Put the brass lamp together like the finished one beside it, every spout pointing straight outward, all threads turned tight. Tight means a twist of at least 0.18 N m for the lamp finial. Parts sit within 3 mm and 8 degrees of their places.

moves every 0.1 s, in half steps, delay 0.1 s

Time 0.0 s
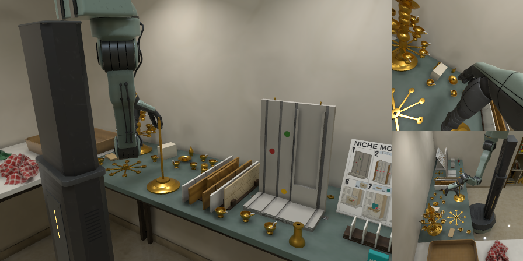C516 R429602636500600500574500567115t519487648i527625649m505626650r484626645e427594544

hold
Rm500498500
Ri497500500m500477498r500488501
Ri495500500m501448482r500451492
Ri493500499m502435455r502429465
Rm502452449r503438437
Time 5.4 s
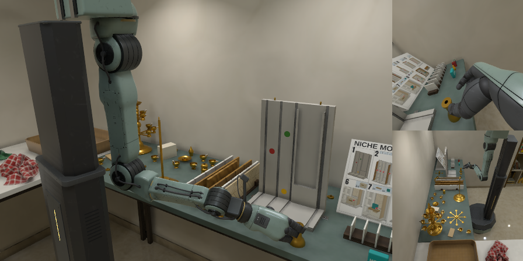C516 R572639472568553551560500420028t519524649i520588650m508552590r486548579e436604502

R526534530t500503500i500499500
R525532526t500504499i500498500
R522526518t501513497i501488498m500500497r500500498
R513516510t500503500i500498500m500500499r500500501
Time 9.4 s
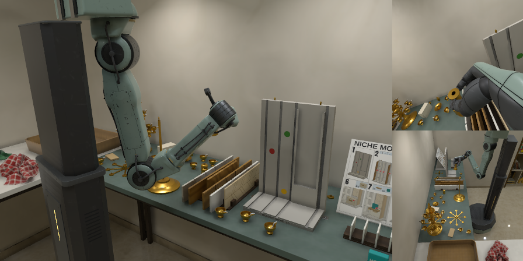C516 R510573562446546571580500561010t519533648i522571650m508554576r486551567e450603501

R400460564500458500500
R397462563500458497500
R396466562500458497500t507533488
R393470559499460498500
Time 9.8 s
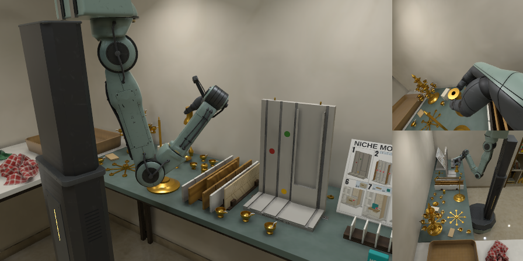C516 R487565575428548550557500583010t519533648i522571650m508554576r486551567e454603505

R398474555500464497500
R406480549500468497500
R421486539500474497500t505535487i505469486
R439490530500480497500
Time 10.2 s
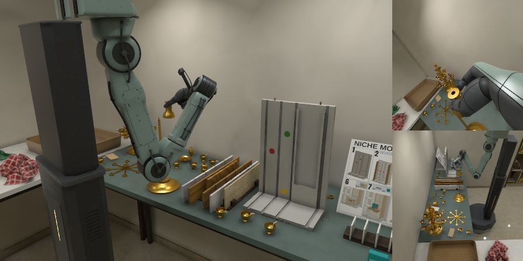C516 R465561586419551529533500594010t521533648i522571649m508554576r486551567e457602511

R455494523500486500500i506468485
R465498517500490500500
R482498509t505533488i505469486
R494498502
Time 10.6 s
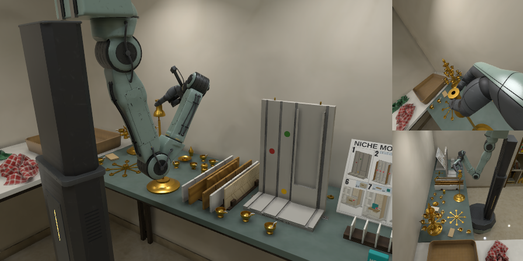C516 R456560590417553520523500597010t521533648i521571650m508554576r486551567e456601515

R500498500
Rt504532488i506470486
hold
R500504500502500499500
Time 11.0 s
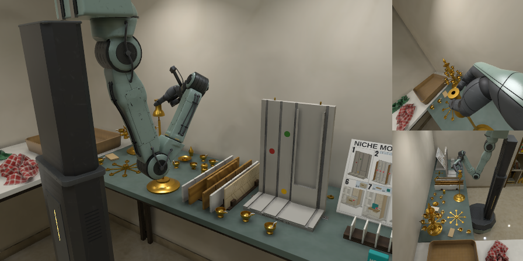C516 R455560590417552520524500597010t522533648i521571650m508554576r486551567e456601515

R500508500503500498500
R499508498503500498500
R499508498502500496500
R502508499
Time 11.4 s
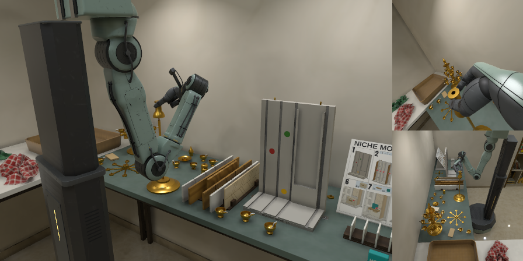C516 R455562590418553521523497597010t522533648i521571650m508554576r486551567e455602514

R500510500
R500510500
R500510500
R502508499
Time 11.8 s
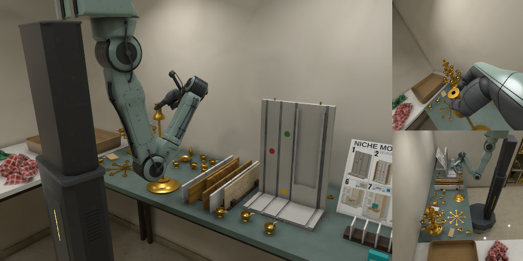C516 R455564590419554521523497597010t522533648i521571650m508554576r486551567e453602513

R502508499
R500510500
R500510500
R500508500
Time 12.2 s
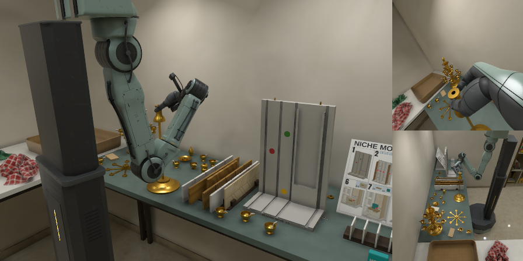C516 R455567590419554521523497597010t522533648i521571650m508554576r486551567e451602512

R500508500
hold
hold
Rt503533488i506469486
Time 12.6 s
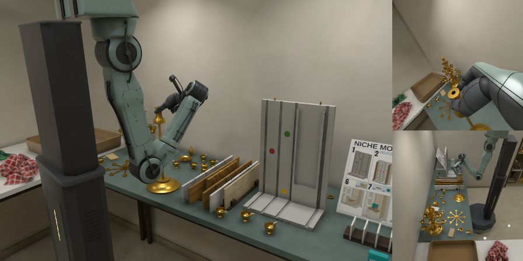C516 R455568590419554521523497597010t522533648i521571650m508554576r486551567e450603511

hold
R500502500
R500518500
R502536499
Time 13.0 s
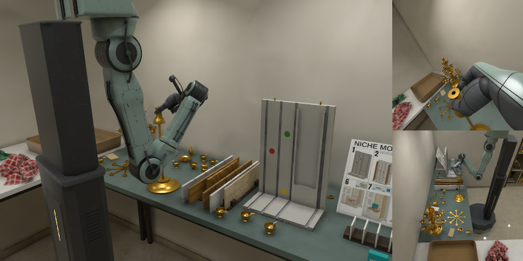C516 R455569590419554521523497597010t521533648i521571650m508554576r486551567e450603511

R502560499t503532488i506470486
R499580498
R500592500
R503594500
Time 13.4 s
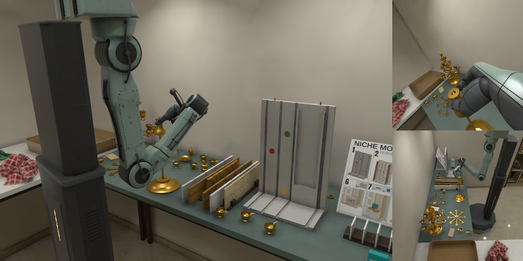C516 R455584590419554521523497597010t521533648i521571650m508554576r486551567e442604504

R502594499
R502594499
R502594499
R503594500
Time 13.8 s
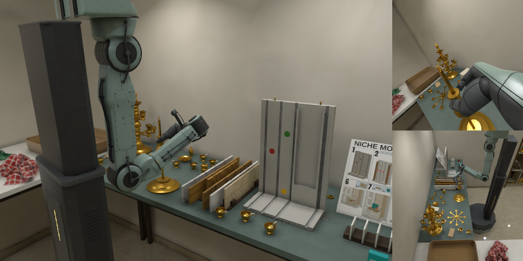C516 R455605590418554521523497597010t521533648i521571650m508554576r486551567e434604498

R503594500
R502590499
R502576499
R502562499
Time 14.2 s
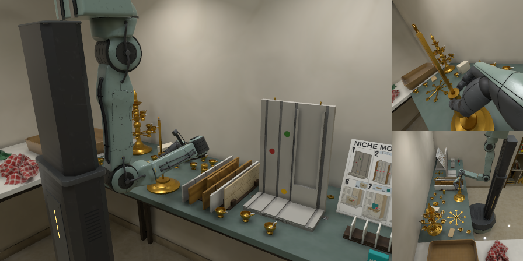C516 R455625590418554521523497597010t521533648i521571650m508554576r486551567e430603495

R502544499
R502528499
R502520499
R502520499
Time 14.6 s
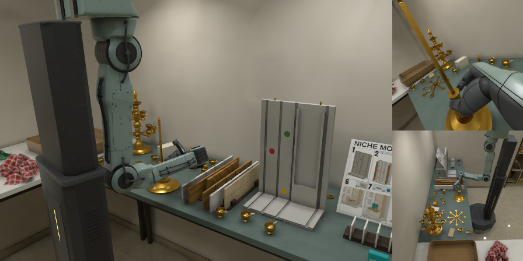C516 R455634590419554521523497597010t521533648i521571650m508554576r486551567e430603495

R503520500t502532488i506469486
R503516500
R502510499
hold
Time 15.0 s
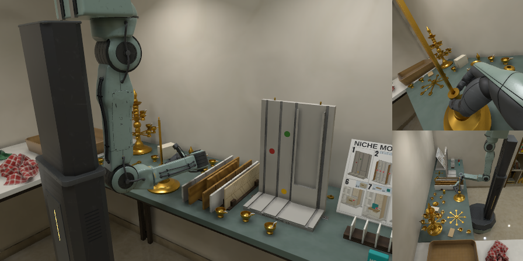C516 R455638590419554521523497597010t521533648i521571650m508554576r486551567e430603495

hold
R500502500500500500500t500517495i503484494
R500500500t499500500i500499500
Rt500499500i500501500
hold
R500500500t500500499i500500499
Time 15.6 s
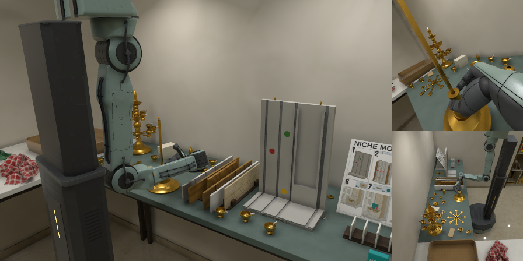C516 R455638590419554522523497597013t522531649i521573650m508554576r486551567e430603495

Ri500501500
Rt500496500i499505500m500500501r500500501
Rt499493500i498512500m500500502r500498506
Rt498493501m500499508r500497508
Rt498497500i499507500m500499506r500497508
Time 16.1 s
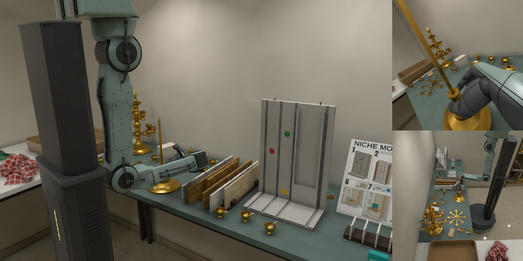C516 R455638590419554521523497597022t521527648i520581650m508554577r486550571e430603495

Rt499501500m500498509r500499506
Rt499503500m500500507r500500504
R503498500t499500500i500502500r500500503
R513488497t500499500m500500503
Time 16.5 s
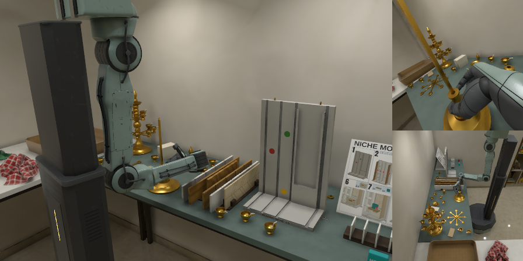C516 R455638590419554521523497597023t520526648i520585650m508552587r486548578e430603495

R523478494t500499500m500500502
R537466492
R548454493499498498500
R548440506497494490500t500504500i500496500m500500499
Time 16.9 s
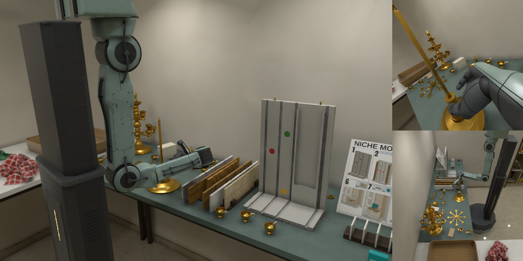C516 R463631589419555521523497597026t519525648i520587650m508552590r486548579e434604499

R537432522495488478500t500501500i500499500m499500500
R515428542494480464500t500505500i500496500m499500499
R495430555494474454500t500498500i500501500m500500501
R477436559496472450500
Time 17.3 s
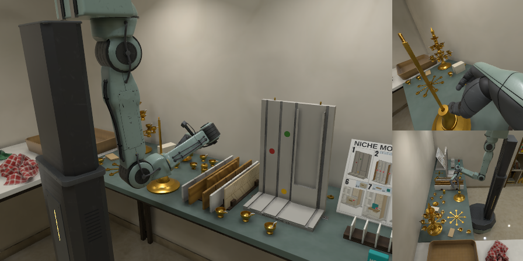C516 R468618594430571510512497599021t520528648i520585650m508552589r486548579e442604504

R466446557499470450500
R455456553502468450500
R449462548506468452500
R445470543508468453500
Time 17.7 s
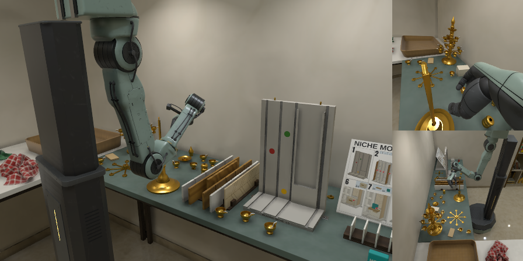C516 R462608606462592496487499599025t519525648i520586650m508552590r486548579e450602517

R440476540511466453500
R434484536515466455500
R432492533518464458500
R429500530522464460500
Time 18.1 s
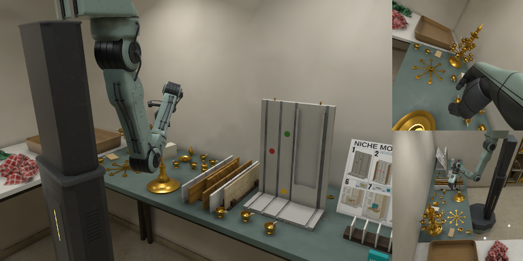C516 R450604615498600500461499592025t519525648i520586650m508552590r486548579e447601526

R427506530523464461500
R423516528526462465500
R420524527528460465500
R418536529531460468500
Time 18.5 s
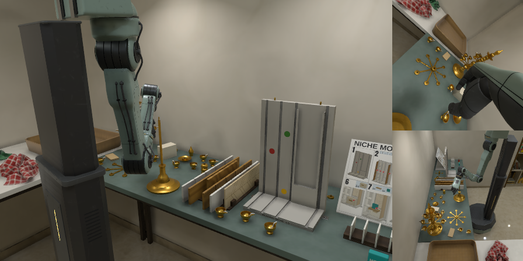C516 R434606623525595521436500577025t519525648i520586650m508552590r486548579e440601524

R417544530532460472500
R421552529533462477500
R427558530534464481500
R431564532532466485500
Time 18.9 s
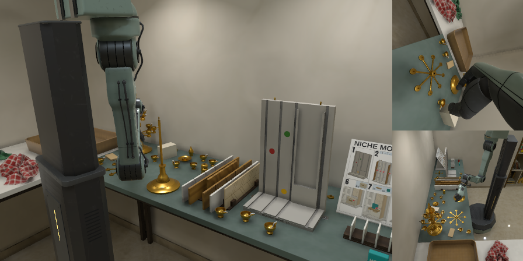C516 R417615631535579550417501555025t519525648i520586650m508552590r486548579e436603514

R434568532531468488500
R439578533528470491500
R445584533525472493500
R455586530522476495500
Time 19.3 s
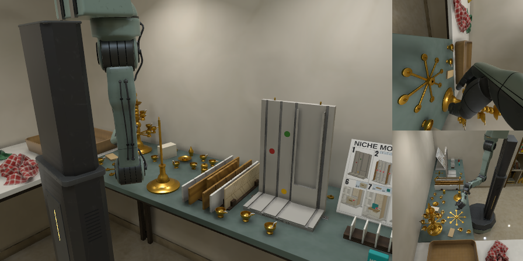C516 R402629640528563573406501535025t519525648i520586650m508552590r486548579e436604509

R466584524519482498500
R481568515511490501500
R495548507504496502500
R501526502
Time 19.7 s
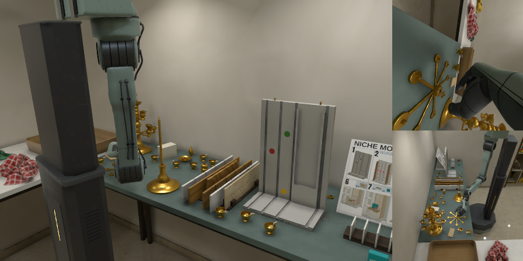C516 R395646645520553582403501524025t519525648i520586650m508552590r486548579e435603511

hold
hold
hold
R502512499
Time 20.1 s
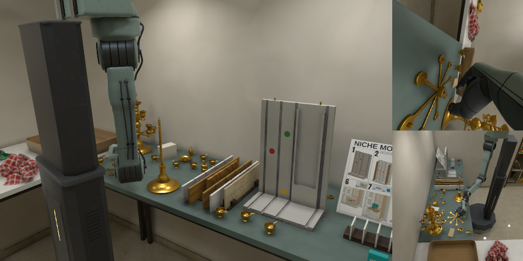C516 R395647645520553582403500524025t519525648i520586650m508552590r486548579e435603511

R502524499
R502532499
R500536500t500501500i500499500
R500534500t500505500i500496500m500500499
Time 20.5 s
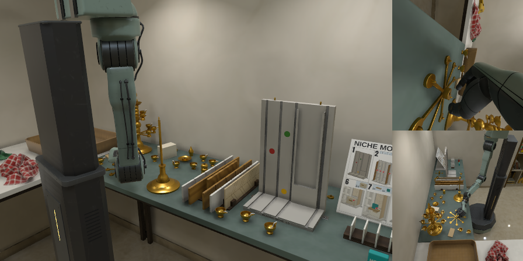C516 R395652645520553582403500524025t519525648i520586650m508552590r486548579e435603511

R500526500t500501500i500499500
R500514500t500503500i500497500m500501500
R500506500t500505500i500495500
Rt500509500i501491500
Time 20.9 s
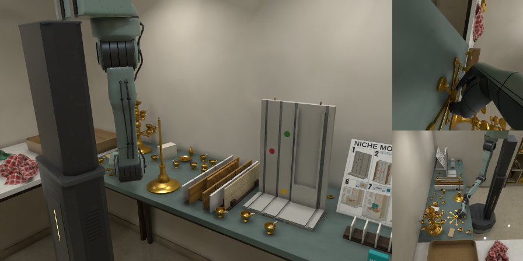C516 R395657645520553582403500524021t520528648i520584650m508552589r486548579e435603512

Rt500511500i501489500
Rt500506498i501493498m500500499
Rt502520493i503479492m500500496r500501497
Rt504534486i506466485r500500496
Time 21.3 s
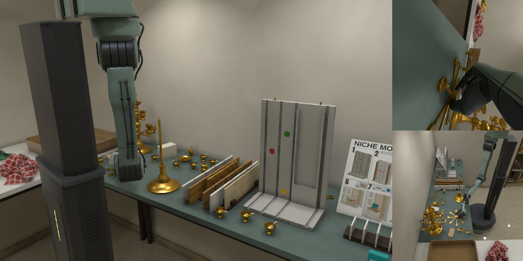C516 R395657645520553582403500524014t520532649i520579650m508553589r486548579e435603512

Rt504537485i506465484m500500496
Rt504538485i506464484m500500496r500500497
Rt500538485m500500496r500500497
R502502499m500500496r500500497
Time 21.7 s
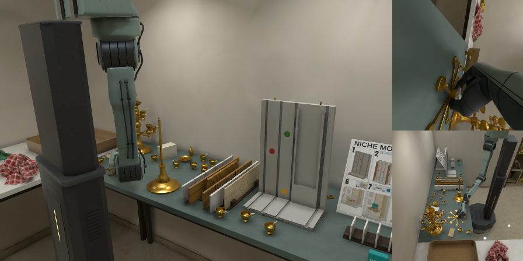C516 R395657645520553583403499524012t521534648i523578649m508553584r486548575e435603512

R500484500t503535487i505467486m500500496r500501497
R500462500t504532488i506470488m500500496r500501497
R504430499t504536486i505466486m500500497r500501497
R512408496500504500500t505537485i501464484m500500497r500501497
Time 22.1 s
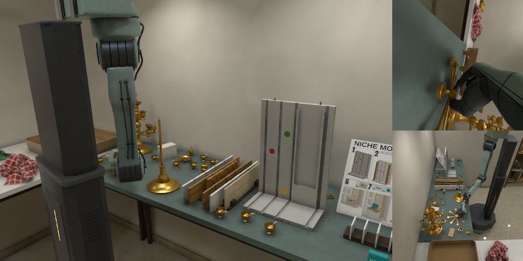C516 R395652645520553582403500524012t520534648i529577650m508553579r486549571e435603511

R523392494500512500500m500501497
R534382491502520499500t510537485r500501498
R539378487502526499500
R543380484503530500500
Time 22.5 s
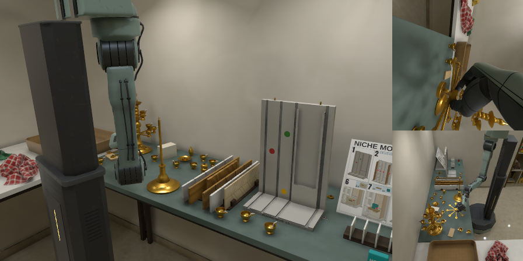C516 R401628643529553580406500534013t519533648i521577649m508554576r486551568e436604507

R545382480504534499500
R545382477505538496500
R545384473505540496500
R545386467503544498500
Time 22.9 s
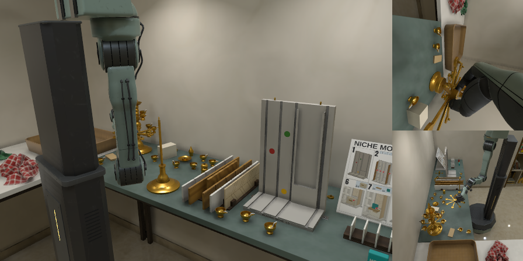C516 R412602638549551571418500557013t521533648i521577649m508554576r486551568e436604507

R547388463503548498500
R548390457503550498500
R550400450502552496500
R554408442500556497500
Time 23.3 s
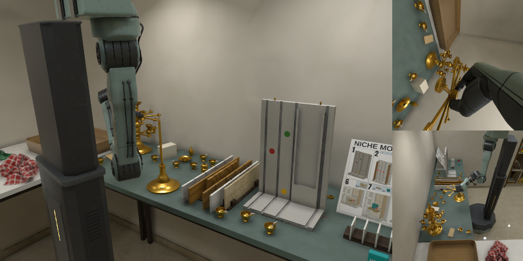C516 R424579628571549551442499582013t522533648i521577649m508554575r486551568e431603515

R558424434500560497500
R560440427499562498500
R565462421498562501500
R568484416498560504500
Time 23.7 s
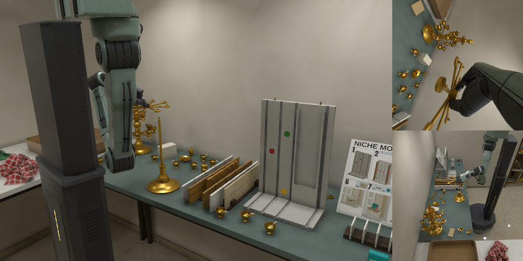C516 R437564611586549516482499598013t522533648i521577649m508554575r486551568e423600526

R565506418498554504500t503538485i506465485r500501500
R557520430500546503500
R542524449500532503500
R526522469500520503500
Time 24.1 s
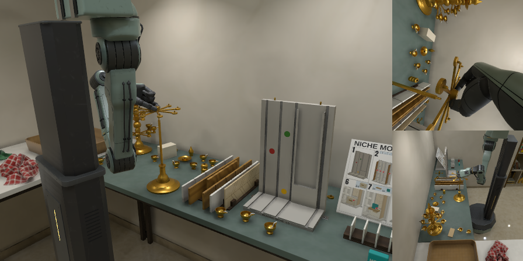C516 R451566593584552484519499598013t521533648i523577650m508554575r486552568e424600526

R512512486
hold
hold
hold
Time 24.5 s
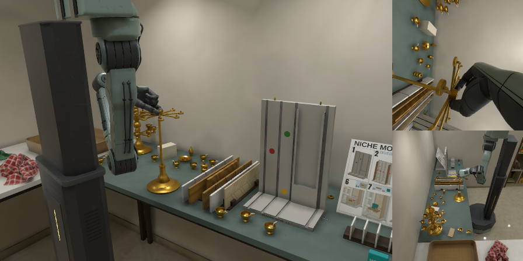C516 R453568590582553479525499597013t521534648i523577650m508554575r486552568e426601524

R500500500
R500504500499502498500
R498508501499504498500
R498510501500504497500
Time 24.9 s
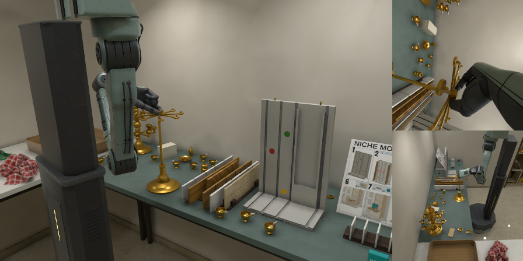C516 R453569590582552478526500596013t521534648i523577650m508554575r486552568e426601524

R498512501500504497500
R498512501500504497500
R500510500
R500508500
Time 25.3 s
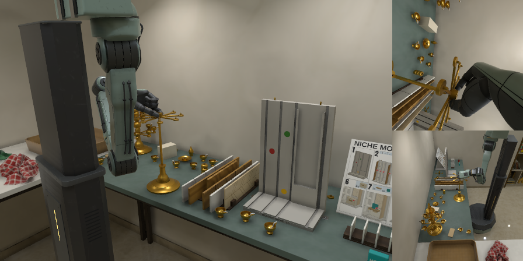C516 R453572590583551476529499596013t521534648i523577650m508554575r486552568e426601522

R500510500
R499510498
R499510498t505538485
R500510500
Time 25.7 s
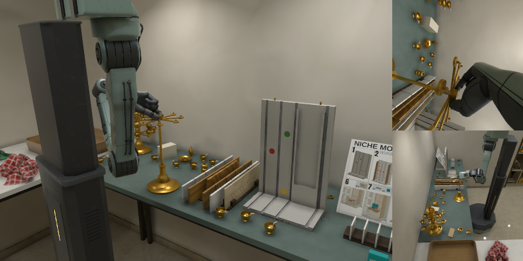C516 R453574590583551476529499596013t521534648i523577650m508554575r486552568e427601521

R500510500
R500510500
R500510500
hold
